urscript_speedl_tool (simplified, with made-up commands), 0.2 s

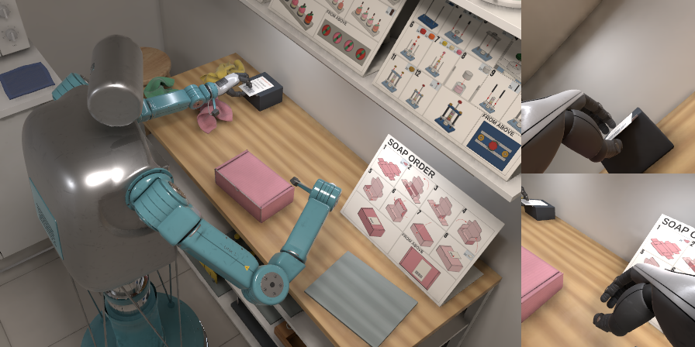R 190 1234 1069, -29 94 19, 68 7 73, 21, tips 15 29 124, 21 65 125, 4 65 126. L -27 1289 1694, 62 65 44, -53 76 -38, 20, tips 15 -31 124, 21 -65 125, 4 -66 125. Base. Camera 2170, 2 72 70, 100 -2 0

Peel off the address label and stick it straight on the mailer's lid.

right: speedl(in_tool([0.000, 0.000, 0.000, 0.00, 0.00, 0.00]), a=5)
right: rq_move(200)
right: set_thumb([0.000, 0.000, 0.000])
right: set_index([0.000, 0.000, 0.000])
right: set_middle([0.000, 0.000, 0.000])
left: speedl(in_tool([0.001, -0.057, 0.000, 0.04, -0.03, 0.04]), a=5)
left: rq_move(202)
left: set_thumb([0.000, 0.016, 0.003])
left: set_index([0.000, 0.000, 0.000])
left: set_middle([0.000, 0.000, 0.000])
set_base([0.000, 0.000, 0.00])
